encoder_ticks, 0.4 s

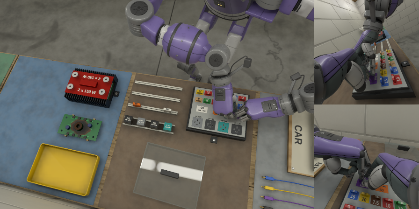R joints 124 -5 -93 91 -127 60 -79, 466 278 55, -13 45 -88, 97 26 -1, 0, tips 15 36 124, 16 55 126, 7 45 63, -10 44 55. L joints 130 93 -101 112 134 -44 -52, 459 294 66, 15 -32 -93, -61 71 -35, 0, tips 21 -44 81, 17 -48 125, 6 -43 74, -10 -40 66. Torso joints 324. Base. Camera 800 255 827, -27 -28 -92, -54 84 -9
3454,1996,992,3078,607,2725,1150,0,15,36,124,16,55,126,7,45,63,-10,44,55,3529,3106,895,3318,3568,1547,1461,0,21,-44,81,17,-48,125,6,-43,74,-10,-40,66,324,0,0,2048

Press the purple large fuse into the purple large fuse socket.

3451,1995,991,3074,605,2722,1148,0,18,47,121,18,44,122,7,45,63,-10,44,55,3515,3101,882,3314,3572,1561,1442,0,21,-44,81,17,-48,124,6,-43,74,-10,-40,66,323,0,0,2048
